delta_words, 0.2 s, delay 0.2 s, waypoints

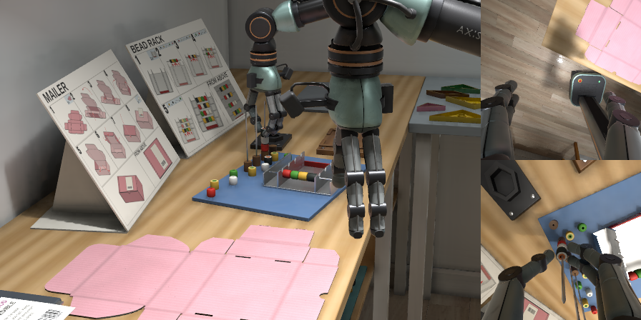R 43 513 1753, 0 100 0, 67 0 -74, 19, tips 0 -19 145, 12 18 146, -12 18 147. L 121 337 856, 0 100 0, -8 0 100, 126, tips 0 75 145, 12 -74 147, -12 -74 147. Base. Camera 599, -1 32 95, 100 2 0

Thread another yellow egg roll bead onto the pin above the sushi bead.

R up 50 tipaway 0 open 2t500500500i500500500m500501500 L left 1 B500500500
